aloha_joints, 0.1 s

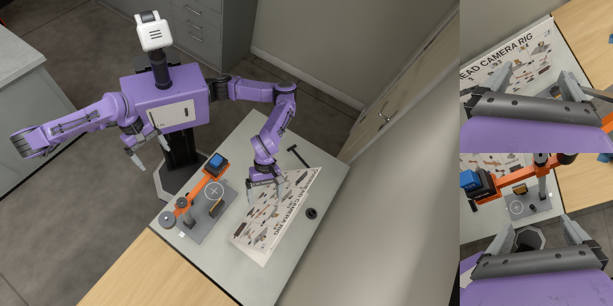R joints 127 50 104 122 75 115 14, 372 -104 404, 41 21 -89, 45 -89 -1, 94. L joints 116 49 88 93 59 97 8, 610 217 341, 53 -7 -84, -14 -99 -1, 94. Torso joints 766. Base. Camera 812 -30 1166, -43 20 -88, 34 94 5
[2.023, 0.853, 1.540, 1.629, 1.024, 1.697, 0.140, 1.00, 2.225, 0.874, 1.818, 2.122, 1.313, 2.004, 0.240, 1.00, 0.766, 0.000, 0.000, 0.000]

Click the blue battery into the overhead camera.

done
